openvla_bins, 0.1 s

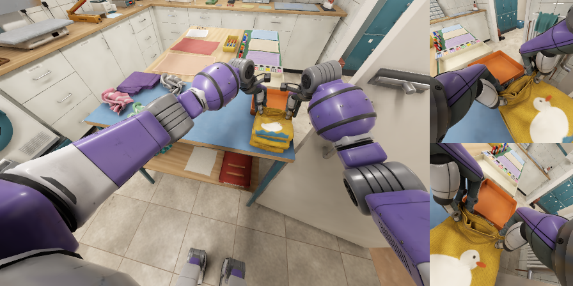R 304 -119 598, 4 69 72, 28 -70 65, 2, tips 15 35 126, 20 52 126, 4 52 126, -12 47 122. L 204 -143 615, 30 78 55, -50 62 -60, 2, tips 14 -36 125, 22 -51 126, 4 -55 127, -13 -47 122. Base. Camera 501, 0 -60 -80

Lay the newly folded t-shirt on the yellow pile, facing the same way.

128 129 131 126 128 128 0 128 128 128 128 128 128 128 128 128 128 128 128 128 129 130 127 128 128 0 128 128 128 128 128 128 128 128 128 128 128 128 128 128 128
